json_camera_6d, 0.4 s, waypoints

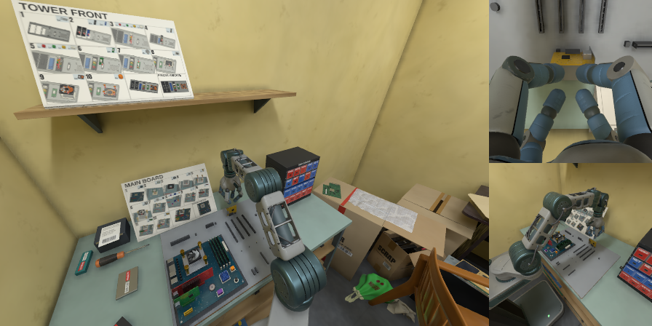R -75 196 897, -2 86 51, -97 -15 21, 26, tips 0 -23 158, 22 0 157, 0 22 157, -22 0 157. Base. Camera 739, 0 -88 -48
{"arm": {"position": [-0.075, 0.196, 0.897], "rotation": [-0.256, 0.488, -0.835, -0.967, -0.146, 0.211], "gripper": 0.026, "thumb": [0.000, -0.023, 0.158], "index": [0.022, 0.000, 0.157], "middle": [0.000, 0.022, 0.157], "ring": [-0.022, 0.000, 0.157]}, "base": [0.000, 0.000, 0.000]}

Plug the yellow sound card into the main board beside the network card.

{"arm": {"position": [-0.075, 0.247, 0.923], "rotation": [-0.255, 0.489, -0.834, -0.967, -0.146, 0.210], "gripper": 0.026, "thumb": [0.000, -0.023, 0.158], "index": [0.022, 0.000, 0.157], "middle": [0.000, 0.023, 0.157], "ring": [-0.022, 0.000, 0.157]}, "base": [0.000, 0.000, 0.000]}
